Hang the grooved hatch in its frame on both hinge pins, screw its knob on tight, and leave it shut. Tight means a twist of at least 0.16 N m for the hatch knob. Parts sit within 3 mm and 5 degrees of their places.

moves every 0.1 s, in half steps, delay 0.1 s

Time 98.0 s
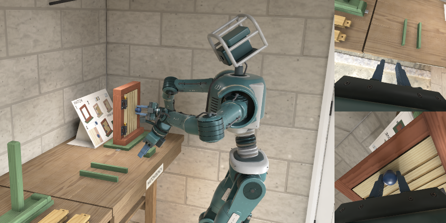C515 R458654844405501530489592463033e509601774 L479653645449584517532500595030e542596571

hold
hold
R500502503500500500520
hold
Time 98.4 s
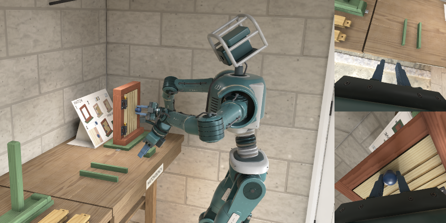C515 R458654844405501530489592461032e509600774 L479653645449584517532500595030e542596571

hold
hold
hold
R508502501
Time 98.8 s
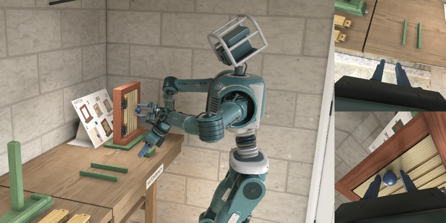C515 R458654844405501530489592461052e509600774 L479653645449585517532500595030e542596571

R519502497
R533498490
R545496485500500500503
R558492481
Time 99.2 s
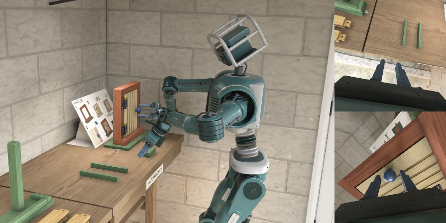C515 R463654843405502530489592461054e509600774 L479653645449585517532500595030e542596571

R567486479500500500503
R570480477
R568480478
R552484484
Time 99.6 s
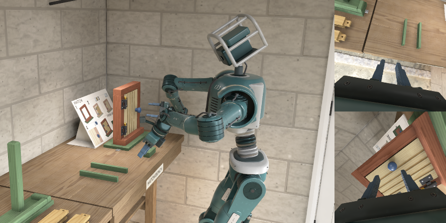C515 R478651838405502531489592461058e509598772 L479653645449585517532500595030e542596571

R533490490
R515494495
R504498499
hold
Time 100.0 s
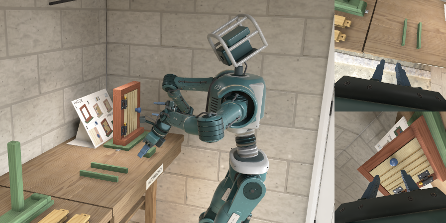C515 R484649836405502530489592461058e509597772 L479653645449585517532500595030e542596571

hold
hold
hold
hold
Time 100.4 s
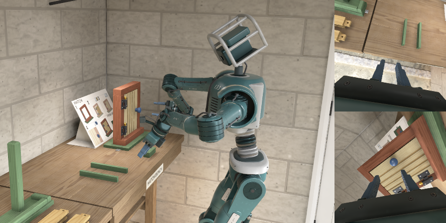C515 R484649836405502530489592461058e509597772 L479653645449585517532500595030e542596571

hold
hold
hold
hold
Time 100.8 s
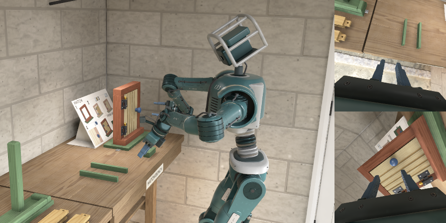C515 R484649836405502530489592461058e509597772 L479653645449585517532500595030e542596571

done
